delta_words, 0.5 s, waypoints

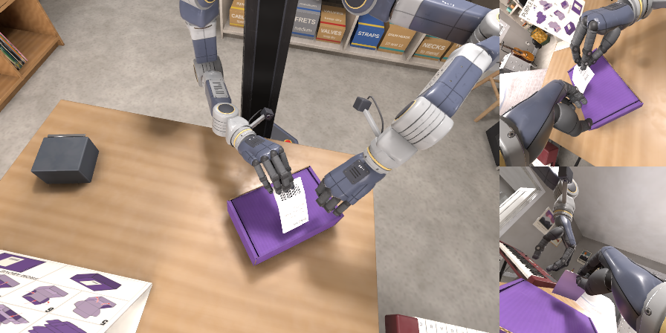R 113 547 275, 51 47 -72, 27 -88 -38, 0, tips 15 41 124, 20 51 126, 4 53 124, -12 48 121, -28 49 110. L 223 563 266, 12 99 6, 88 -14 46, 31, tips 15 -24 124, 21 -70 126, 4 -70 126, -13 -70 121, -28 -72 109. Base. Camera 1475, 5 86 50, 100 -5 0

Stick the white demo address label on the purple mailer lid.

R left 1 tipaway 0 open 1t502513495i499489496m500496498r500499499 L right 0 open 1t500500500i500500500m500500500r500500500l500500500 B500500500
